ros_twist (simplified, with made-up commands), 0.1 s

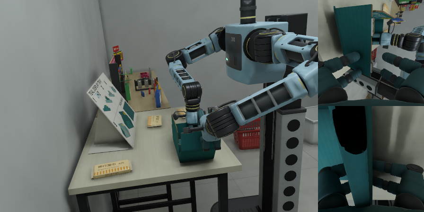R 315 71 -5, 0 3 -100, -1 -100 -3, 2, tips 19 -12 109, 19 7 103, -19 7 104, -19 -11 109. L 316 296 131, 1 -88 -48, 1 -48 88, 37, tips 19 26 111, 19 -27 111, -19 -26 111, -19 26 111. Base. Camera 502 1117 507, -4 -95 -31, -99 8 -10

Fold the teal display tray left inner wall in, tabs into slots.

right_twist: {linear: {x: 0.000, y: 0.000, z: 0.000}, angular: {x: 0.00, y: 0.00, z: 0.00}}
right_gripper: {position: 0.000}
right_thumb: {thumb_x: 0.000, thumb_y: 0.000, thumb_z: 0.000}
right_index: {index_x: 0.000, index_y: 0.000, index_z: 0.000}
right_middle: {middle_x: 0.000, middle_y: 0.000, middle_z: 0.000}
right_ring: {ring_x: 0.000, ring_y: 0.000, ring_z: 0.000}
left_twist: {linear: {x: 0.001, y: -0.112, z: -0.002}, angular: {x: -0.55, y: 0.00, z: -0.01}}
left_gripper: {position: 0.037}
left_thumb: {thumb_x: 0.000, thumb_y: 0.000, thumb_z: 0.000}
left_index: {index_x: 0.000, index_y: 0.000, index_z: 0.000}
left_middle: {middle_x: 0.000, middle_y: 0.000, middle_z: 0.000}
left_ring: {ring_x: 0.000, ring_y: 0.000, ring_z: 0.000}
cmd_vel: {linear: {x: 0.000, y: 0.000}, angular: {z: 0.00}}
